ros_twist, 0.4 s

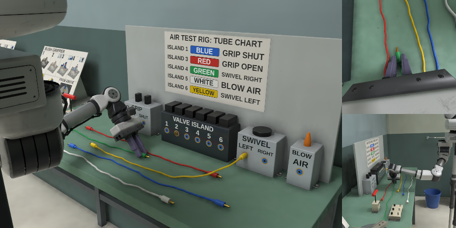R 703 228 16, 8 -62 -78, -99 -13 0, 13. Base. Camera 16 -583 521, 68 66 -33, 69 -72 -1

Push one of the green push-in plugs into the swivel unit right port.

twist: {linear: {x: 0.019, y: -0.034, z: 0.086}, angular: {x: 0.00, y: 0.00, z: 0.03}}
gripper: {position: 0.000}
cmd_vel: {linear: {x: 0.000, y: 0.000}, angular: {z: 0.000}}
